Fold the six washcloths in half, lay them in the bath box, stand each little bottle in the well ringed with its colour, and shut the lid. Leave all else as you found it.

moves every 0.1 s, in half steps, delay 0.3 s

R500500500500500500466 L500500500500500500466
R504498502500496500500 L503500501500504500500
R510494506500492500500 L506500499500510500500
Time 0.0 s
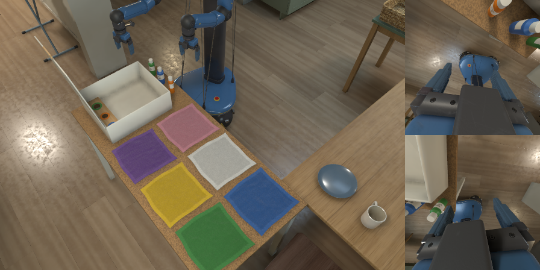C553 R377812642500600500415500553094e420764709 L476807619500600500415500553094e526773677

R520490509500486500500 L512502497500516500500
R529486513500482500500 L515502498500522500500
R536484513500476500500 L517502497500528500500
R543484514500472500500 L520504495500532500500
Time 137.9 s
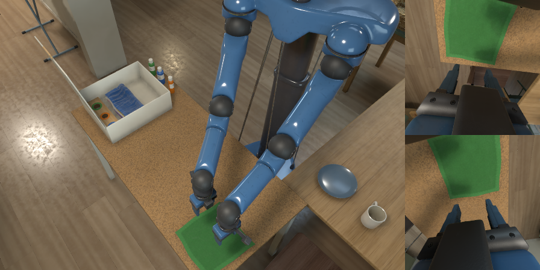C553 R496806383500600500419500442060e515739461 L517806354500600500581500559060e569742415

R501538502e500540500 L501538502e500540500
R500536500e500538500 L501536502e500538500
R500534500e500538500 L500534500e500538500
R500536500e500538500 L500536500e500538500
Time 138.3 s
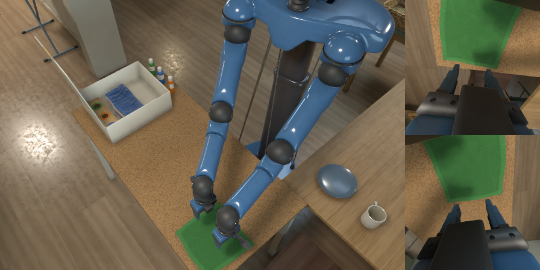C553 R496815383500600500419500442060e515747461 L517815354500600500581500559060e568751415

R500536500e500538500 L500536500e500538500
R500538500e500538500 L500538500e500538500
R500536500e500540500 L500536500e500538500
R500538500e500540500 L500538500e500540500
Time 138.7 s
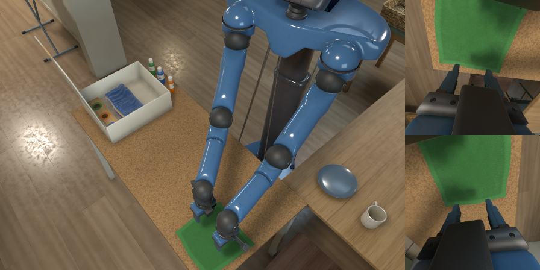C553 R496824383500600500419500442060e515756461 L517824354500600500581500559060e569760415

R501542502e500540500 L500542500e500540500
R501540502e500540500 L501540502e500540500
R500536500e500538500 L501536502e500538500
R500534500e500538500 L500534500e500538500
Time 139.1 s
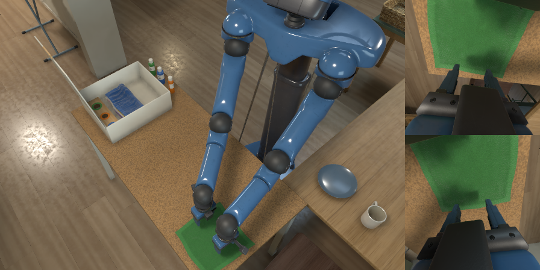C553 R496833383500600500419500442060e515764461 L517833354500600500581500559060e568768415

R500536500e500540500 L500536500e500538500
R500536500e500540500 L500538500e500540500
R500532500e500542500 L500534500e500542500
R500524500e501540502 L500524500e500538500
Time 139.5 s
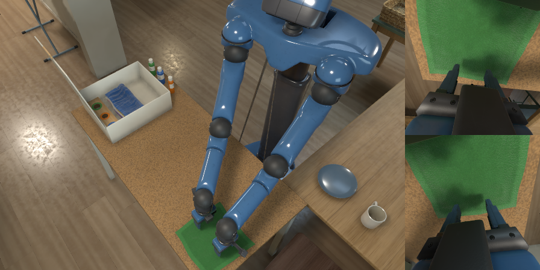C553 R496841383500600500419500442060e515773461 L517841354500600500581500559060e569777415

R501514502e501524502 L501512502e500522500
Re500506500 Le500506500
hold
hold
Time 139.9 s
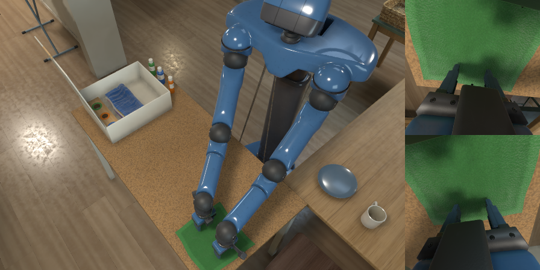C553 R496848383500600500419500442060e515782461 L517848354500600500581500559060e569786415

L500500500
hold
R500504500 L500502500
R500508500 L500508500
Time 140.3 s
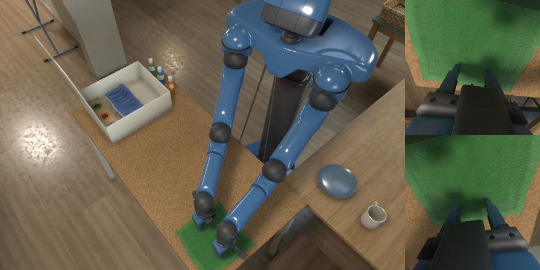C553 R496848383500600500419500442060e515783461 L517848354500600500581500559060e569786415

R500512500 L501514502
R500514500 L500514500
R500512500 L500512500
hold
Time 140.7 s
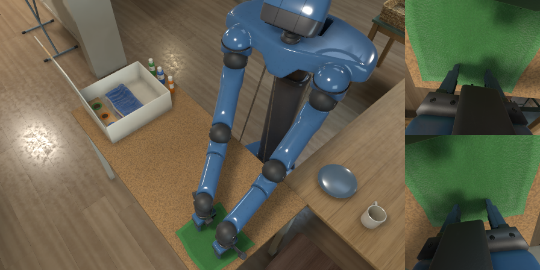C553 R496849383500600500419500442060e515783461 L517849354500600500581500559060e568786415

hold
hold
R500506500500498500497 L500504500499502498497
hold
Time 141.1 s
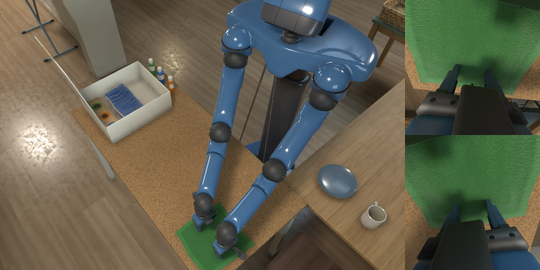C553 R496850383500600500419500442060e515781460 L517850354500600500581500559060e568786415

L500504500502500499500
hold
L502504499500500500497
R500506500500500500497
L502504499500500500497
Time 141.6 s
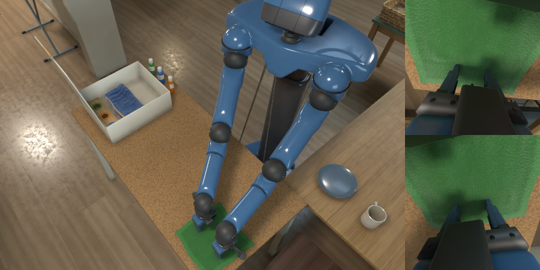C553 R496850383500600500419500441058e515782460 L517850354500600500581500558057e568785415

R501506502502500499497
L500504500502500499497
R500506500500500500497
L502504499500500500497
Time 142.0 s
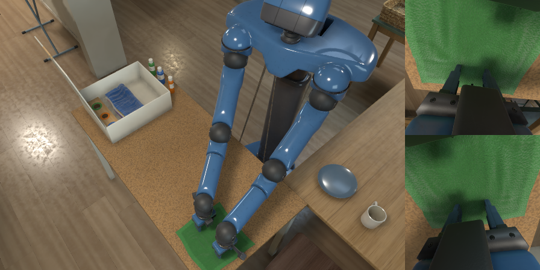C553 R496850383500600500419500441055e515782460 L517850354500600500581500558052e568786415

R501506502500500500497
L503504500500500500497
R501506502500500500497
L500504500502500499497
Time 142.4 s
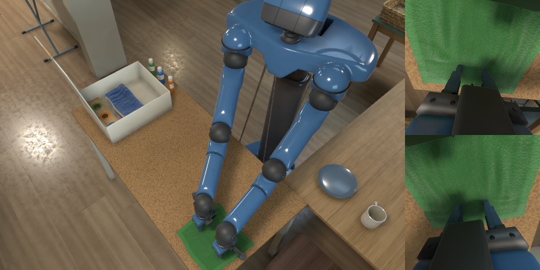C553 R496850383500600500419500441050e514781460 L517851354500600500581500558047e568785415

R500506500502500499497
R500506500 L500504500500500500497
R500506500500500500497
L502504499500500500497
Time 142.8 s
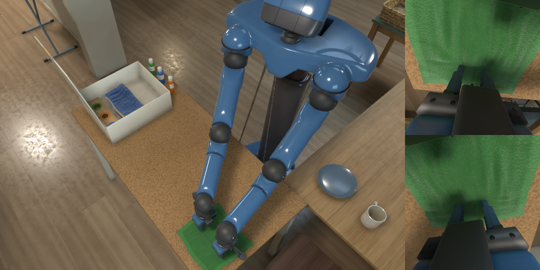C553 R496850383500600499419500441046e515782461 L517850354500600500581500558042e568785415

R501506502500500500497
L500504500500498500497
R501506502502500499497
L501504502502500499497
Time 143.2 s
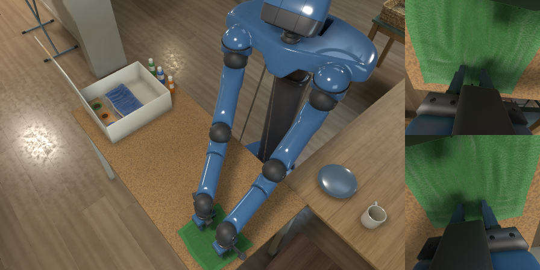C553 R496850383500600500419500441041e514781460 L517851354500600500581500558037e568786415

R500506500500500500497
L502504499500500500497
R501506502500500500497
L500504500499500498497
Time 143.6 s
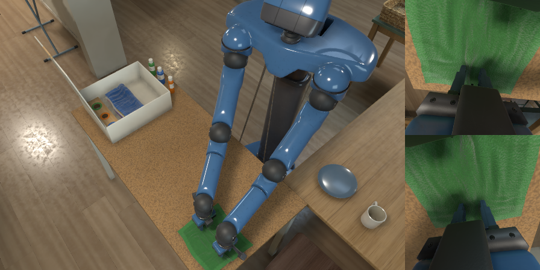C553 R496850383501600500419500441036e514781460 L517851354500600500581500559032e568786415

R500506503502500499497
L500504500502500499497
R500506503500500500497
L503504500500500500497
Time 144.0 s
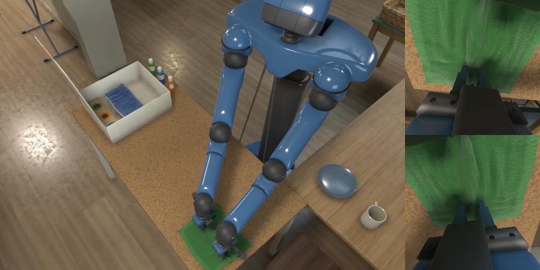C553 R496850383500600499419500441032e515782460 L517851354500600499581500558027e568786415

R501506502501500502497
L502504499500500500497
R498506501502500499497
R498506501 L500504500502500499497
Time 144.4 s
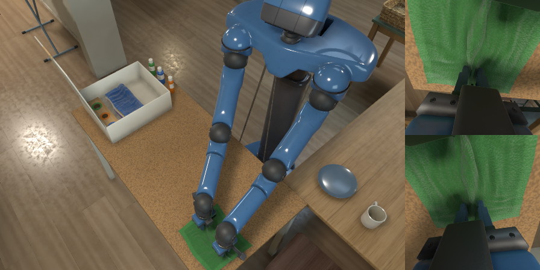C553 R496850383501600499419500441027e515782461 L517850354500600500581500558022e568786415

R498506501500500500497
L500504500500500500497
R501506502500500500497
L502504499500500500497
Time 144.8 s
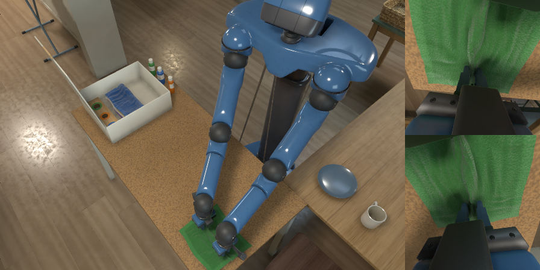C553 R496850383501600500419500441022e514781460 L517851354500600500581500558017e568785415

R500506503503500500497
L503504500500500500497
R500506503500500500497
L502504499500500497497
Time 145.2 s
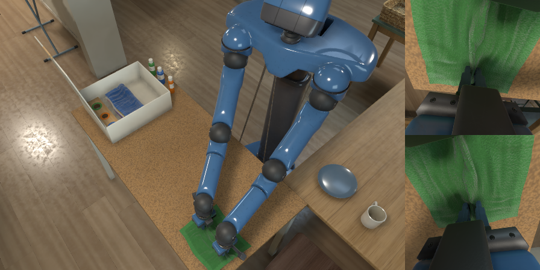C553 R496850383500600499419500441018e515782461 L517851354500600500581500558013e568785415

R500506503502500499497
L500504500500500500500
R498506501501500502497
hold
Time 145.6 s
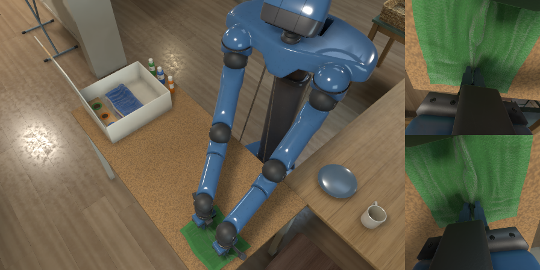C553 R496850383500600499419500441013e515782461 L517851354500600500581500558008e568785415

hold
R500506503 L502504499
hold
hold
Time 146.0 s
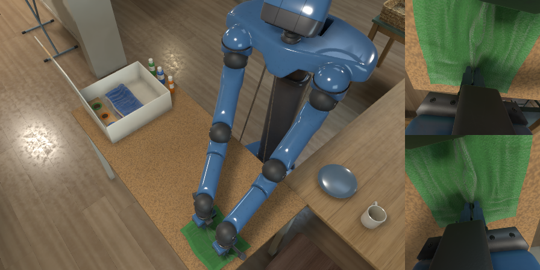C553 R496850383500600500419500441009e515781460 L517851354500600500581500558008e568786415

R500504503502500499500 L502502499
R500496503e500492500 L502494499e500492500
R500486503e500482500 L502484499e500480500
R500472503e500470500 L500470500e500468500
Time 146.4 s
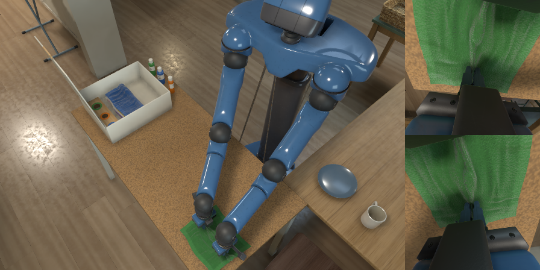C553 R496850383500600499419500441009e515782460 L517851354500600500581500558008e568786415

R500458503e501464502 L501458502e500464500
R500450503e501464502 L501448502e501462502
R501452502e501464502 L503452500e500462500
R500458500e500462500 L502460499e500460500
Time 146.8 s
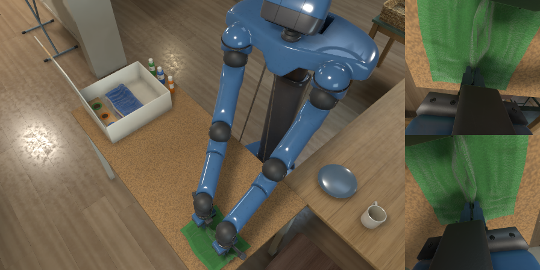C553 R496848383501600500419500441009e514778460 L517848354500600500581500558008e568782415

R500462500e500462500 L502462499e500460500
R498460501e500462500 L500458500e500460500
R500458503e500462500 L500458500e500460500
R500460503e500460500 L501460502e500460500
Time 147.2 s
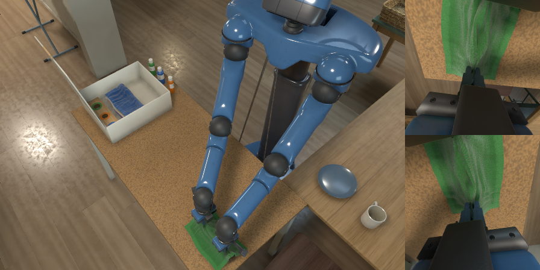C553 R496838383501600500419500441009e515769461 L517838354500600500581500558008e568773415

R500460500e500458500 L503460500e500458500
R500458500e500460500 L502460499e500460500
R500460500e500462500 L500460500e500460500
R501462502e500462500 L500460500e500460500
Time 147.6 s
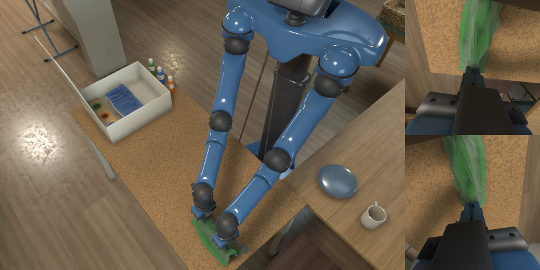C553 R496828383501600500419500441009e515761461 L517828354500600500581500558008e568764415

R500462503e500462500 L500460500e500460500
R498460501e500462500 L500460500e500460500
R498462501e500462500 L501462502e500462500
R500462500e500460500 L503462500e500462500
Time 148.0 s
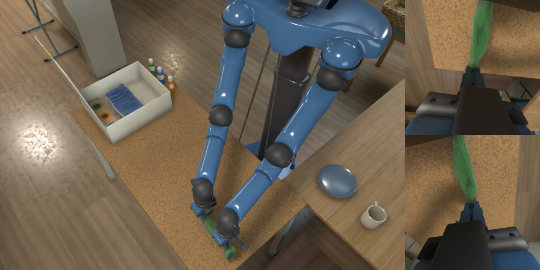C553 R496819383501600500419500441009e515752461 L517819354500600500581500558008e568756415

R501462502e500462500 L502462499e500460500
R501460502e500462500 L502460499e500460500
R501464502e500460500 L500462500e500460500
R498470501e499458498 L501470502e500458500
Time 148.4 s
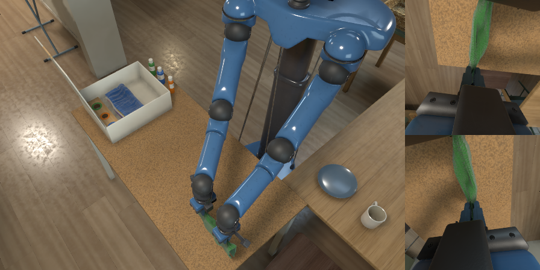C553 R496810383501600500419500441009e514743461 L517810354500600500581500558008e568747415

R498480501e499466498 L500482500e500468500
Re500486500 L500492500e500486500
hold
hold
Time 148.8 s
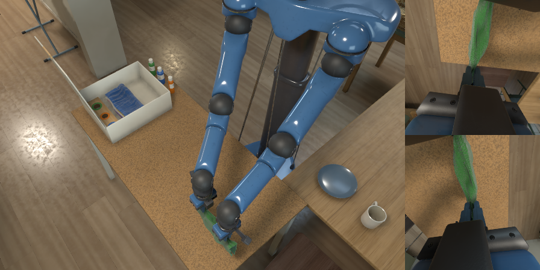C553 R496803383501600500419500441009e515734461 L517802354500600500581500558008e568738415

R500498500
hold
hold
hold
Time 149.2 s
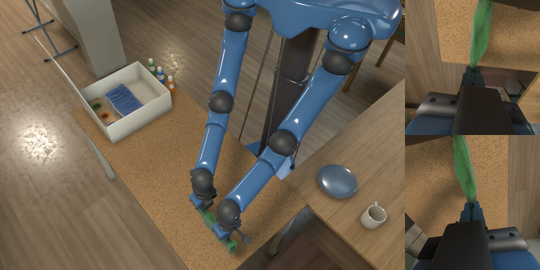C553 R496802383501600500419500441009e514732460 L517802354500600500581500558008e568736415

hold
hold
hold
hold
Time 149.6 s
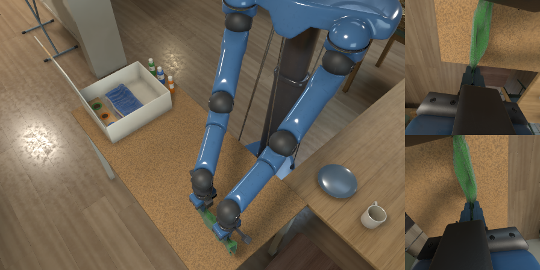C553 R496802383501600500419500441009e514732460 L517802354500600500581500558008e568736415

hold
R491492511498498504497 L494492512497498502497
R482484523495496506500 L487484526495496506500
R472478537493494507497 L480478541493494507500
